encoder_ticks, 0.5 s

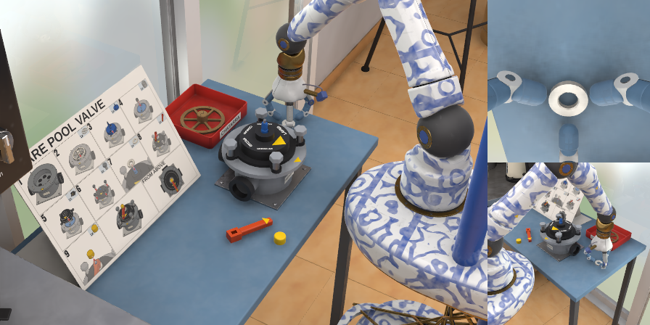R joints 34 39 18 106 -19 38 -64, 487 -157 7, -1 0 -100, 52 86 0, 40, tips 0 -29 132, 24 14 133, -25 14 133. Torso joints 491. Base. Camera -188 1262 1195, 38 -66 -64, -87 -49 0
2436,2491,2252,3253,1837,2484,1319,40,0,-29,132,24,14,133,-25,14,133,491,0,0,2048

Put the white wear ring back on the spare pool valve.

2434,2494,2250,3254,1835,2479,1321,24,0,-21,133,15,8,133,-17,10,133,491,0,0,2048
